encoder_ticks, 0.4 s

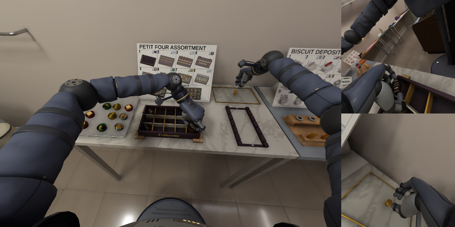R joints 84 42 -78 54 72 -57 16, 741 -377 76, 1 0 -100, 100 -3 1, 14, tips 15 32 124, 24 62 125, 7 61 125, -10 40 66, -21 39 59. L joints 87 13 -97 78 134 -66 -78, 446 -83 43, -10 -12 -99, 63 76 -16, 24, tips 17 -20 106, 16 -74 107, 6 -44 65, -10 -42 57, -22 -41 52. Torso joints 630. Base. Head 2 48. Camera 129 3 489, 67 3 -74, 4 -100 0
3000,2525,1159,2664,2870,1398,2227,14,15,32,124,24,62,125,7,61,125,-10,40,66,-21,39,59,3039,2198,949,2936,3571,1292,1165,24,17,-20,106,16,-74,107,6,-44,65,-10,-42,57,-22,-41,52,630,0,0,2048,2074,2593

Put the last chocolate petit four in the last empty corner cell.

3000,2526,1159,2664,2871,1398,2227,14,15,32,124,24,62,126,7,61,125,-10,40,66,-21,39,59,3029,2203,944,2941,3560,1317,1180,9,17,-23,105,18,-70,106,6,-44,65,-11,-42,57,-21,-41,52,630,0,0,2048,2073,2594
